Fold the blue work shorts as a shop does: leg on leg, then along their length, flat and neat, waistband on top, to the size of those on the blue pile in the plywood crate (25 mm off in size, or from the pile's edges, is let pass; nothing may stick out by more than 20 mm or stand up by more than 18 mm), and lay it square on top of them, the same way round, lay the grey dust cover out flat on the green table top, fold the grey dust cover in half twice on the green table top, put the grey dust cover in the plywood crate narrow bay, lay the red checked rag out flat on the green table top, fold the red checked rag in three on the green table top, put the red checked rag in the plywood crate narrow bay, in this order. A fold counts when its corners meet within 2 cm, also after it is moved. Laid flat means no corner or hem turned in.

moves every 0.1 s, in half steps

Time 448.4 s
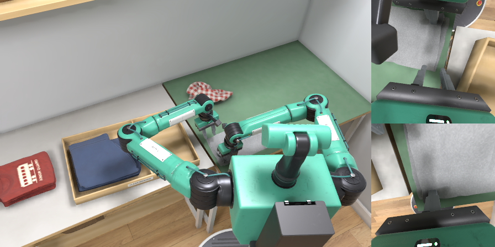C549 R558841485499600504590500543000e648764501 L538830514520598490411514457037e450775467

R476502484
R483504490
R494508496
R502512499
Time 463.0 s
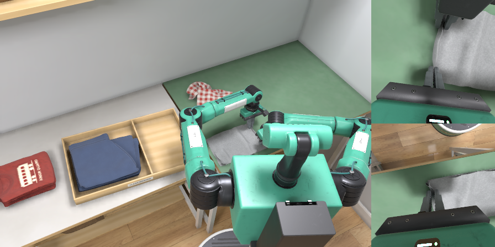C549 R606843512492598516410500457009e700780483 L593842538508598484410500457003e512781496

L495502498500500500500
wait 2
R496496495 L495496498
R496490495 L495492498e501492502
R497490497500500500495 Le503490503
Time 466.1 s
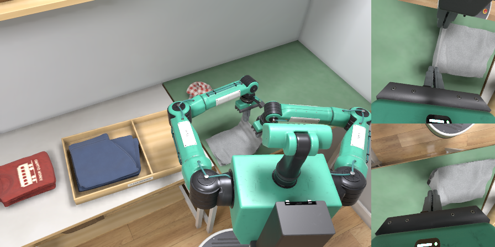C549 R596821507492598516410500457002e692771489 L583821533507599485410500457003e499770495

R470440484 L470440486
R470440484e473464518 L470440484
R470440484 L470440484
R472442484 L470442484
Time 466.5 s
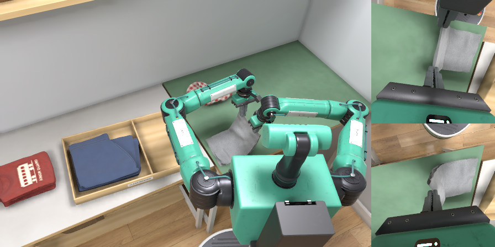C549 R590809504492598516410500457002e686764493 L577809531508599485410500457003e493764494

R472442484 L472442485
R469442483 L470442484
R466442481 L467442483
R464442480 L463444483
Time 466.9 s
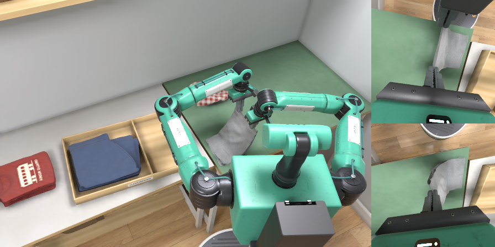C549 R584797501493598516410500457002e679757495 L571797528508598485410500457003e487759492

R463444479 L462442481e469466487
R463444479 L462442481
R466444480 L466442481e472458485
R471442482 L470444484e479448487
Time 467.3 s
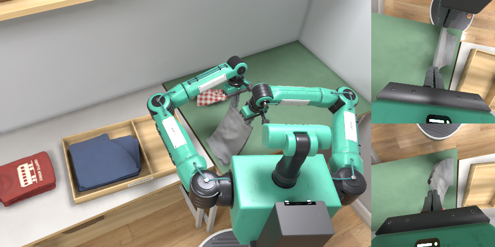C549 R576785497493598516410500457002e670750498 L563786524508598484410500457003e480752489

R477440486e476446499 L476440488e484452487
R485440489e488432492 L484438492e491452489
R492440490e492444490 L491438493e501446491
R495436493e492458492 L494434496e502446490
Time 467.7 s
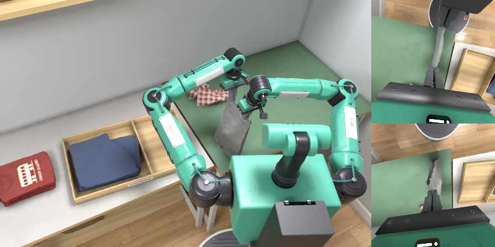C549 R572773495493598516410500457002e666738497 L559773522508598484410500457003e477741486

R498436494e495450489 L495436498e507446491
R498440496e501440482 L497440499e508444488
R500444496e502450484 L499446498e511454491
R500458496e502472490 L500458500
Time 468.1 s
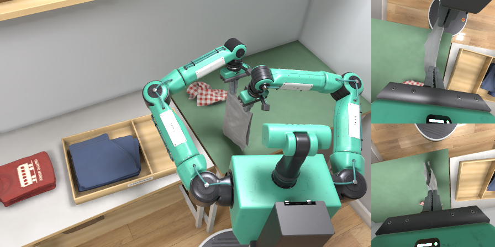C549 R571761495493598516410500457002e665727494 L559761521508598484410500457003e478730484

R501470497 L500470500
R501486497 L501484502
hold
hold
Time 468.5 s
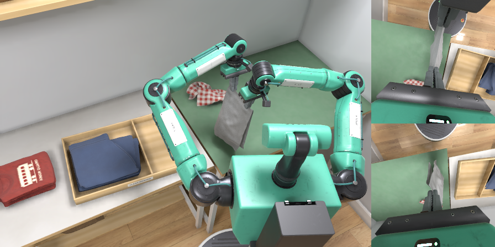C549 R571757495493598516410500457002e665724493 L558757521508598484410500457003e478728483

hold
hold
hold
hold
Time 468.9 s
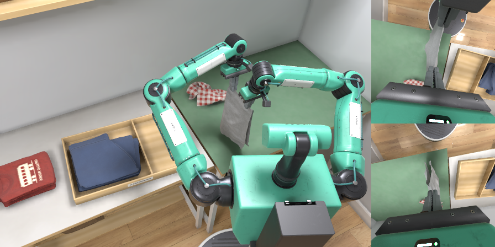C549 R571757495493598516410500457002e665724493 L559757521508598484410500457003e478728483

hold
hold
hold
hold
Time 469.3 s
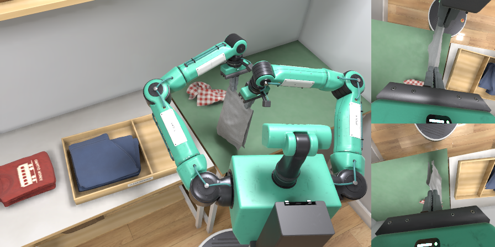C549 R571757495493598516410500457002e665724493 L559757521508598484410500457003e478728483

hold
hold
hold
hold
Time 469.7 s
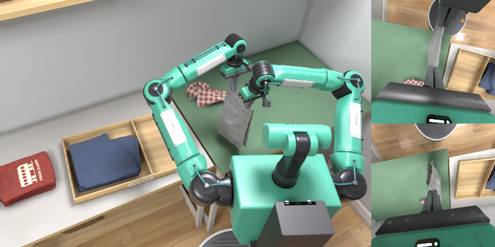C549 R571757495493598516410500457002e665724493 L559757521508598484410500457003e478728483

hold
hold
hold
B500502507
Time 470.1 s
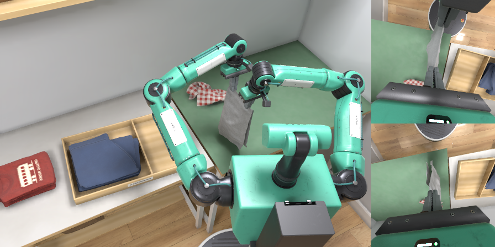C549 R571757495493598516410500457002e665724493 L559757521508598484410500457003e478728483

B500506520
B500511537
R494500496 B499515551
B499518563
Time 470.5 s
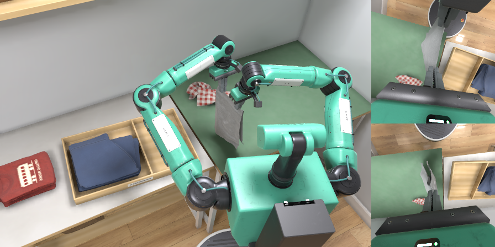C549 R557757493491598515414500449002e650724500 L542757518509598485414500448003e466728473

B498520569
B498521572
B498520570
L502498499501500502500 B499518563
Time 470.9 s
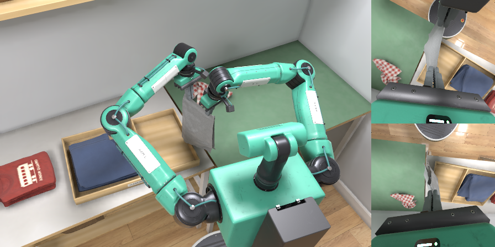C549 R526757484488598513426501432002e617724509 L506757505513598487426501432003e441728446

B499515554
B500511540
L505500502 B500506524
hold
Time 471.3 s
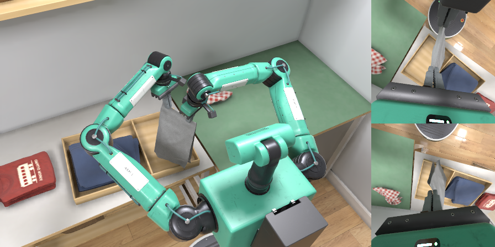C549 R509757476487598512435501424002e596724512 L487757494514598489435500424003e430728428

hold
hold
hold
hold
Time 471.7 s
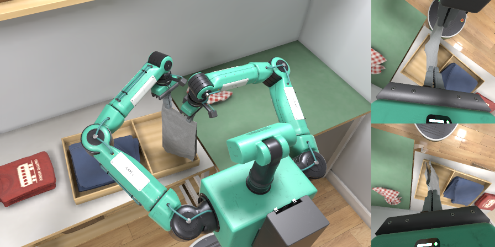C549 R510757476486598512435500424002e596724512 L487757495513598488435500424003e430728427

hold
hold
hold
R504498498 L502498499500500500500
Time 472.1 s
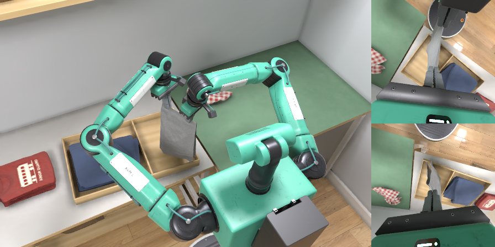C549 R510757476487598512435500424002e596724512 L487757495513598488435500424003e430728427

hold
hold
R501500497 L502500499
hold
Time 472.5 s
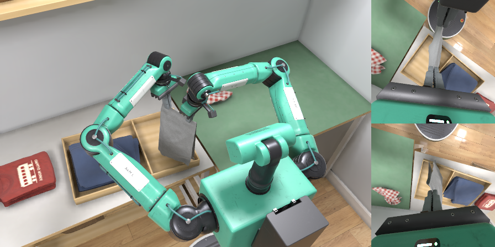C549 R510757476487598512435500424002e596724512 L487757495514598488435500424003e430728427

hold
L502498499
hold
hold
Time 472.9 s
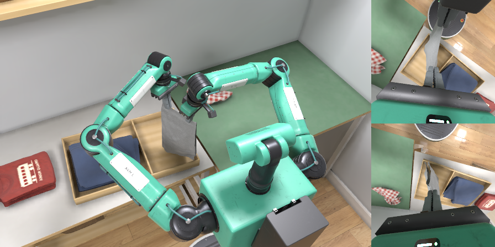C549 R509757476487598512435500424002e596724512 L487757495514598488435500424003e430728427

hold
hold
hold
hold
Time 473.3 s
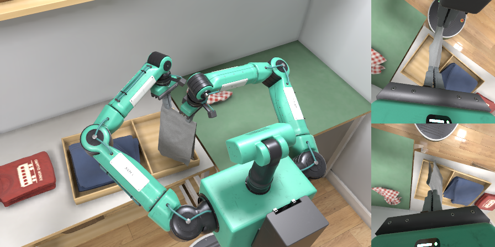C549 R509757476487598512435500424002e596724512 L487757495514598488435500424003e430728427

hold
hold
hold
hold
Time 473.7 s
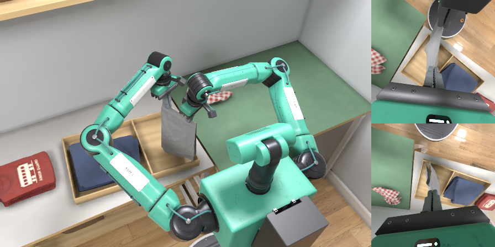C549 R509757476487598512435500424002e596724512 L487757495514598488435500424003e430728427

hold
hold
hold
hold
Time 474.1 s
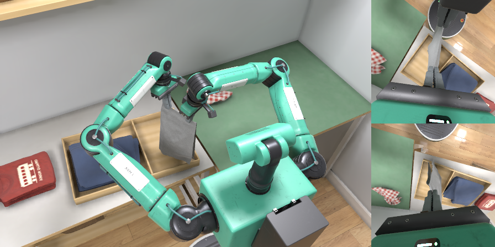C549 R509757476487598512435500424002e596724512 L487757495514598488435500424003e430728427

hold
hold
hold
hold
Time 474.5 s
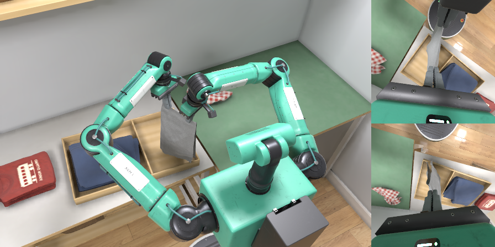C549 R509757476487598512435500424002e596724512 L487757495514598488435500424003e430728427

hold
hold
hold
hold
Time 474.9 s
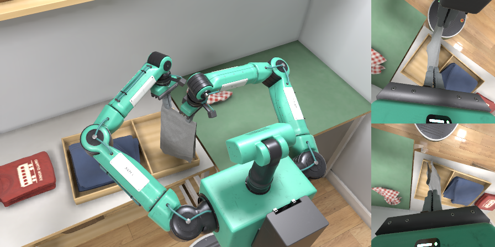C549 R509757476487598512435500424002e596724512 L487757495514598488435500424003e430728427

hold
hold
R499498507500496500500 L493498505500496500500
R493498520502492499500 L486498512502490499500
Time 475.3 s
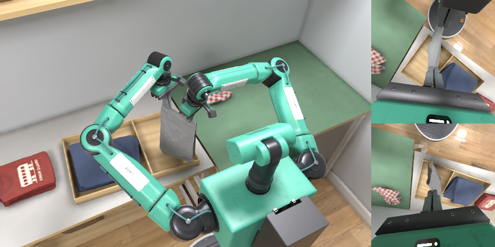C549 R509757476487598512436500423002e596724512 L487757495514598488436500423003e430728427

R487500536504486498500 L475500523504484498500
R482500544504480498500 L467500529504480500500
R478498552504478498500 L462498533504478500500
R480498551504478498500 L464498532504478498500
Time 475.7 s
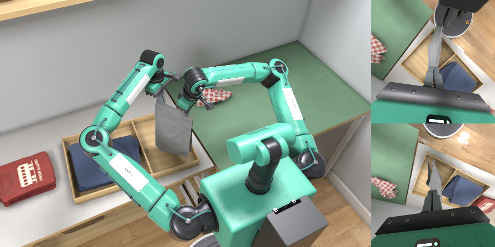C549 R505757486486598512446502416002e595727513 L480757501516598492446502416003e429729427

R482498551504478498500 L465498532506478498500e500500500
R482500551506478498500 L468500533506478500500e501500502
R483500553506478498500 L470498532504478500500e504500505
R485498552504478498500 L473498533504478500500e505502507
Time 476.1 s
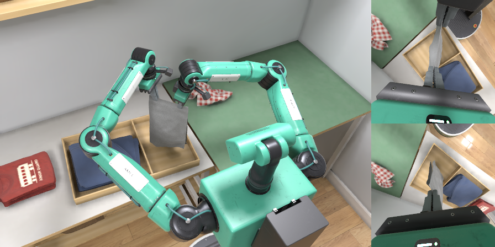C549 R501757497485598512460506408002e594729513 L473757508518598498460505408003e429729427

R485498552503478497500 L474498532504478500500e506504508
R483498553506476498500 L475498534506476500500e506502510
R485498552506476498500 L479498533506476500500e508500510
R485498554506478500500 L481498534506478500500e509502511
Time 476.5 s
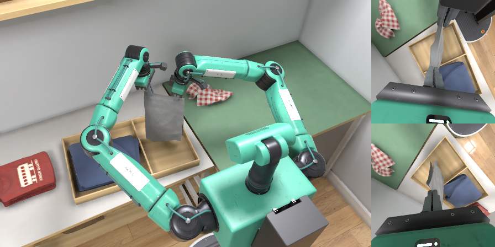C549 R496757508485598512476509403002e592730513 L468757515519598504476509403003e430729428

R488498555506478500500 L485498532506478500500e509500511
R488498555508478499500 L487498531506476500500
R488498555508476499500 L486498530507476501500
R487496553506476500500 L485496528507478501500
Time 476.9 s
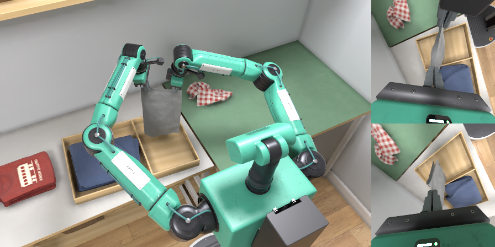C549 R493757519484598514492513401002e591731513 L464757522518598511492513401003e431729429

R488496555507478501500 L485498528506478500500
R488498555507478501500 L486498530506478500500
R487498553507478501500 L486498530506478500500
R487498553506478500500 L486498530507476501500
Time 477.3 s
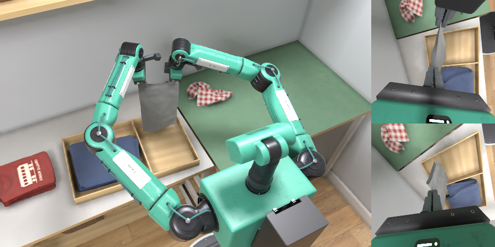C549 R490757531481597515509517402002e588732513 L460757528516597518508517402003e432729431

R485498552509480501500 L486500530507478501500
R483500553507480501500 L485500532507480501500
R485500552507480501500 L485500532507480501500e518496518
R485502552507482501500 L488502533507480501500
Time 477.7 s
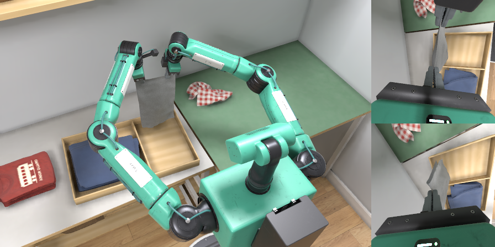C549 R486757542478596516523521405002e584733512 L457758535512596525523522405003e434729433

R488502548507484501500 L491500530505482502500
R489502541505486502500 L493500525505486502500
R491502530505488502500 L494500518503488503500
R495500519503492501500 L496500512503492501500
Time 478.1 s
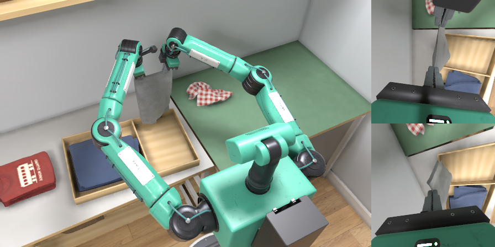C549 R483758551475595517533525409002e580734510 L455758541508595529533525409003e437729436

R499498509
hold
L501498497
hold
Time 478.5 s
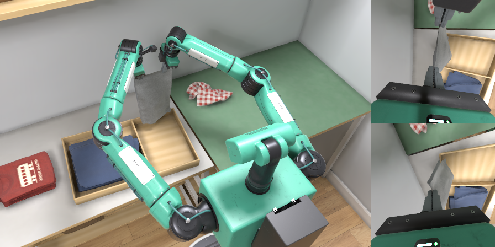C549 R482758553475595517534526410002e579734510 L455758542507595530534526410003e438729436

hold
hold
hold
hold
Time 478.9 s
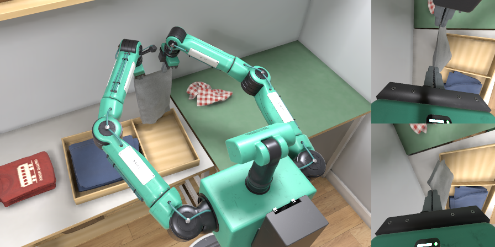C549 R482758553474595517534526410002e579734510 L454758542508595530534526410003e438729436

hold
hold
hold
hold
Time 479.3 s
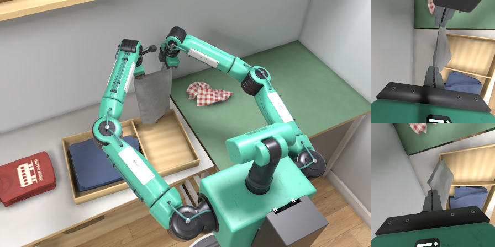C549 R482758553474595517534526410002e579734510 L455758542508595530534526410003e438729436

R505498487 L505498487500498500500
R511496474499500498500 L510496472498498501500
R518496456497500499500 L518494454497500499500
R524494443495500498500 L524494443495500498500e475494471
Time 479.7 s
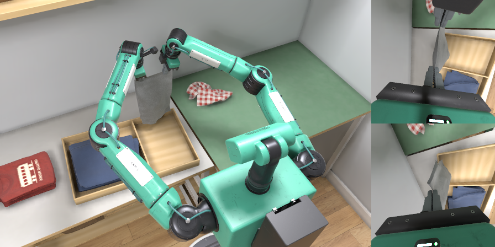C549 R484758548475595517534525409002e582734511 L456758537507595529535525410003e434729433

R528496437495498498500 L525496435495500498500e472496468
R526496437495500498500 L525496435495500498500e474496469
R525498435493500499500 L523498436493500499500e477498471
R526498437492500497500 L524498438493500499500e480498473
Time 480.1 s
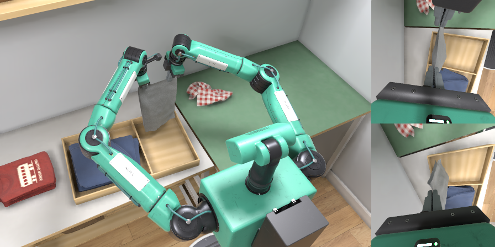C549 R489758535476596513535521409002e589734514 L461758525509596526535521409003e428727425

R526498437 L525496435493500499500e480500472
R526498437495500498500 L525496435495500498500e480500472
R525498435495500498500 L525496435495500498500e482500473
R526498437492500497500 L525498435492500497500e482502473
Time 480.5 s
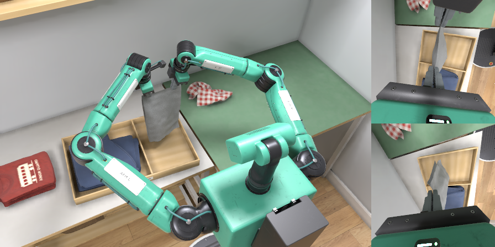C549 R494758522478597510535517408002e594734515 L466758512510597522535518408003e423727417

R526498437 L523498436492500497500e485500474
R526498437493500499500 L524498438493500499500e485498474
R528500437492500497500 L523498436493500499500e486502476
R526498437492500497500 L525498435493500499500e487498475
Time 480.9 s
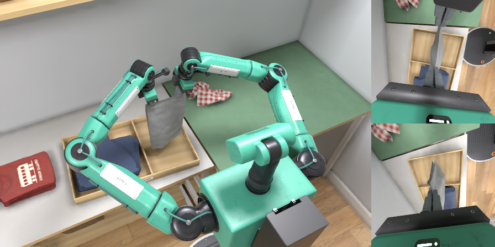C549 R499758509479598505535512407002e597734516 L471758499512598518535513407003e420726411

R526500437494498496500 L525500435492500497500
R526500437494498496500 L523498436492500497500
R526500437492500497500 L523498436492500497500
R526500437492500497500 L523500436493500499500
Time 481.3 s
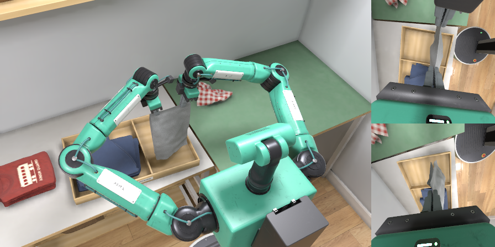C549 R504758496481598500536507407002e599735516 L476758486514598513536507407003e417727405

R526500437493500499500 L526500437493500499500e490498476
R527500439493500499500 L524500438493500499500e493496477
R526500444494500496500 L523498441493500499500e493496479
R522500450494500496500 L520500449493500499500
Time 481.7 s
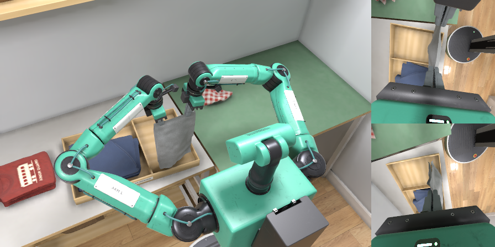C549 R508759485482598496536503407002e600735516 L480759475515598510536504407003e415726400

R516500461 L514500462
R511500474497500499500 L509498475496500500500
R508498488 L505498485
R505498496
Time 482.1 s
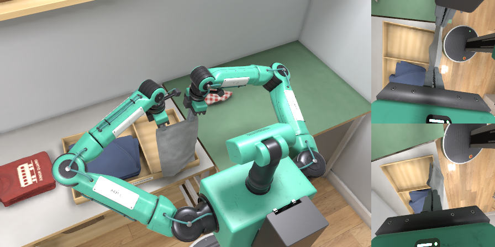C549 R511759478483598494535500406002e600734516 L483759467516598506536500407003e414726397

L502498499500500500500
hold
hold
hold
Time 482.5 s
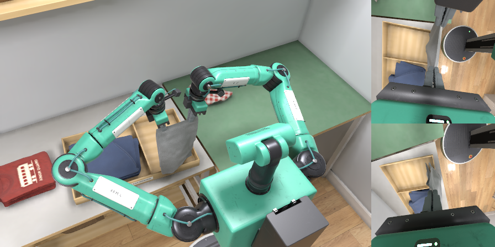C549 R511759478483598494535500406002e600735516 L483759467516598506536500407003e414726397

hold
hold
hold
hold
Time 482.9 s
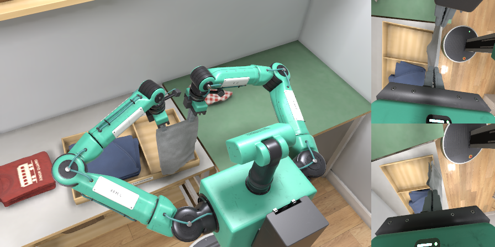C549 R511759478483598494535500406002e600735516 L483759467516598506536500407003e414726397

hold
hold
hold
hold
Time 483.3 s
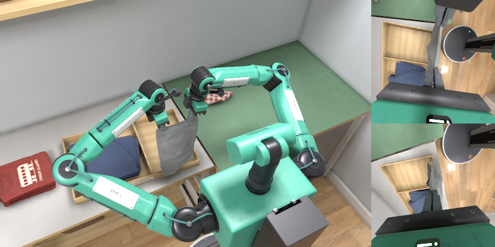C549 R511759478483598494535500406002e600735516 L483759467516598506536500407003e414726397

hold
hold
hold
hold
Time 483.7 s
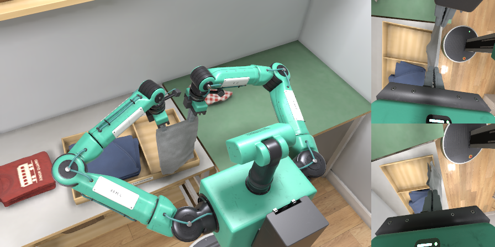C549 R511759478483598494535500406002e600735516 L483759467516598506536500407003e414726397

hold
hold
hold
hold
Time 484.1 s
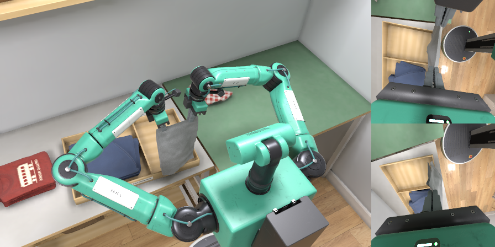C549 R511759478483598494535500406002e600735516 L483759467516598506536500407003e414726397

hold
hold
hold
hold
hold
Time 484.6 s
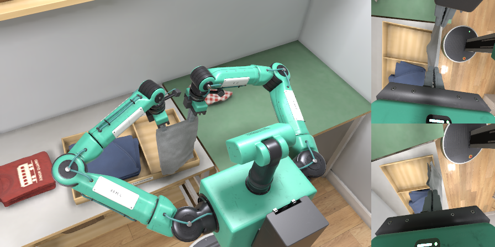C549 R511759478483598494535500406002e600735516 L483759467516598506536500407003e414726397

R507498486 L505498485
R514498470 L511498469
R519500453 L518498454
R525500444 L522500443e495496476
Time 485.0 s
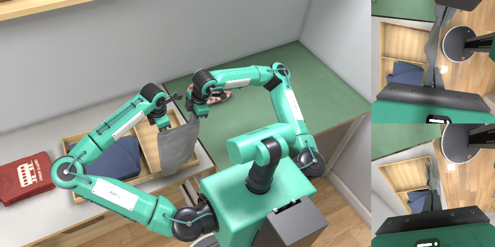C549 R513759472483598494535500406002e600734516 L485759462516598507536500407003e413726395

R521504452 L518502449e495496478
R516508465 L513506464e496500484
R509520481 L509518481
R506532493 L503532492
